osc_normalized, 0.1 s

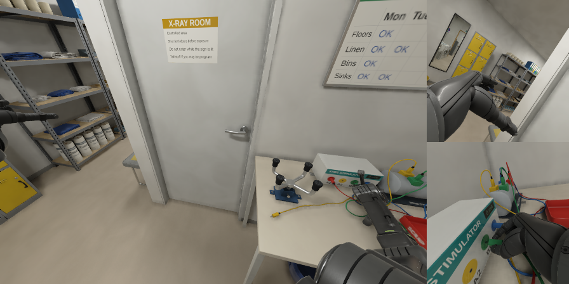R 210 -882 49, 61 -51 -61, -65 -76 -2, 1, tips 9 29 104, 16 48 105, 6 38 52, -9 36 47, -18 35 43. L 578 174 494, 86 -48 -18, -51 -83 -23, 81, tips 13 10 103, 18 -89 104, 3 -89 105, -11 -90 102, -24 -88 86. Base. Head -28 33. Camera 130 -43 604, 74 -39 -54, -47 -88 0

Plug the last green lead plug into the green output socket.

[0.004, -0.004, -0.004, -0.003, -0.006, -0.007, 1.00, 0.000, 0.000, 0.000, 0.000, 0.000, 0.000, 0.000, 0.000, 0.000, 0.000, 0.000, 0.000, 0.000, 0.000, 0.000, 0.000, 0.000, 0.000, 0.000, 0.000, 0.000, -1.00, 0.000, 0.000, 0.000, 0.000, 0.000, 0.000, 0.000, 0.000, 0.000, 0.000, 0.000, 0.000, 0.000, 0.000, 0.000, 0.000, 0.000, 0.000, 0.000, 0.000]
